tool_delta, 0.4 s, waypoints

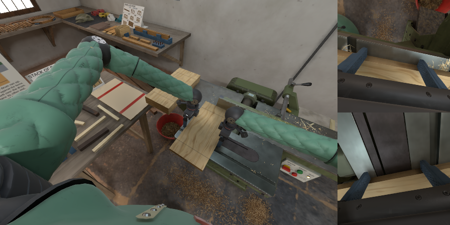R 321 729 428, 1 100 -1, -59 0 -81, 110. L 135 729 564, -1 100 0, 59 0 81, 110. Base. Head 16 49. Camera 1580, 0 76 65, 100 0 0

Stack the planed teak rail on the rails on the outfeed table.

R478497499500498500499 L508501501500499500501 B500500500 E499499
